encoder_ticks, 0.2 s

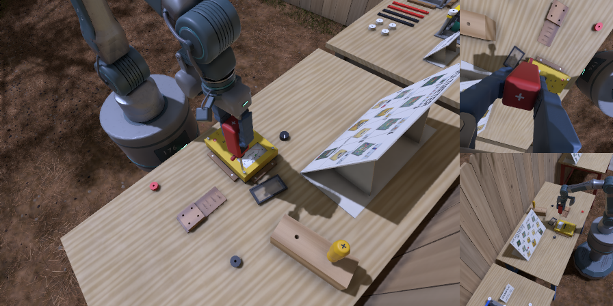R joints -12 8 109 0 63 -88, 473 92 240, 0 0 -100, -98 -18 0, 41. Torso joints 100. Base. Camera 791 -85 697, -49 25 -84, 62 78 -13
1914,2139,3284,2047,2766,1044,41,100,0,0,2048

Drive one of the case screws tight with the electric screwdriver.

1914,2138,3282,2047,2767,1044,27,100,0,0,2048
